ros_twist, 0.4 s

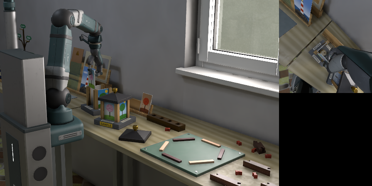R 378 257 218, -61 -1 -79, 79 0 -61, 0, tips 19 59 115, 23 68 97, 5 70 104. Base. Camera -761 -1630 710, 60 76 -26, 79 -62 1

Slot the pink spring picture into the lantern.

twist: {linear: {x: 0.000, y: 0.002, z: -0.022}, angular: {x: 0.01, y: 0.00, z: -0.01}}
gripper: {position: 0.000}
thumb: {thumb_x: 0.000, thumb_y: 0.000, thumb_z: 0.000}
index: {index_x: 0.000, index_y: 0.000, index_z: 0.000}
middle: {middle_x: 0.000, middle_y: 0.000, middle_z: 0.000}
cmd_vel: {linear: {x: 0.000, y: 0.000}, angular: {z: 0.000}}
